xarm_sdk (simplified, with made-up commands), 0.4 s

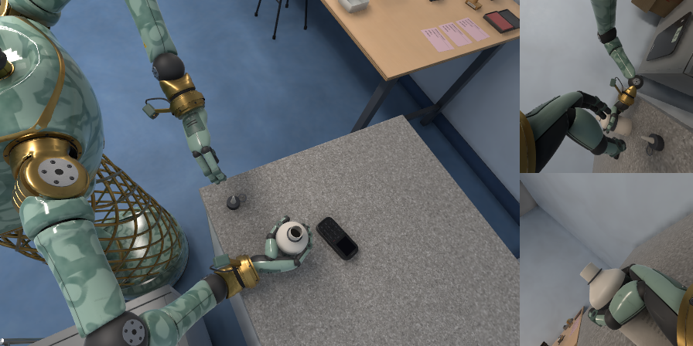R 424 -347 953, 76 64 15, 64 -77 1, 26, tips 15 14 103, 17 57 103, 4 49 106. L 318 -189 996, 30 -45 -84, 17 89 -42, 47, tips 13 -10 105, 20 -69 105, 6 -69 105. Camera 233 -466 1535, 26 39 -88, 91 -42 9
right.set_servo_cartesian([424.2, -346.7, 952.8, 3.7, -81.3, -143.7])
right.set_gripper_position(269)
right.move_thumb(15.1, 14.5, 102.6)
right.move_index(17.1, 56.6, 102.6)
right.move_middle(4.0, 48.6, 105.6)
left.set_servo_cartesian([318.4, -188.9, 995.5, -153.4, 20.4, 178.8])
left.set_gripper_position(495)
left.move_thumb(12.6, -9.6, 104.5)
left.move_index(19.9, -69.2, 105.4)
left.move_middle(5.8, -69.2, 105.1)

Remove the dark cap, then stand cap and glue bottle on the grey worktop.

right.set_servo_cartesian([424.2, -346.9, 952.6, 3.6, -81.3, -143.5])
right.set_gripper_position(796)
right.move_thumb(15.0, -13.8, 99.8)
right.move_index(17.4, 97.9, 96.6)
right.move_middle(3.8, 90.2, 101.4)
left.set_servo_cartesian([318.4, -189.0, 995.4, -153.4, 20.4, 178.8])
left.set_gripper_position(493)
left.move_thumb(12.5, -9.8, 104.5)
left.move_index(19.9, -69.0, 105.4)
left.move_middle(5.7, -69.4, 104.9)
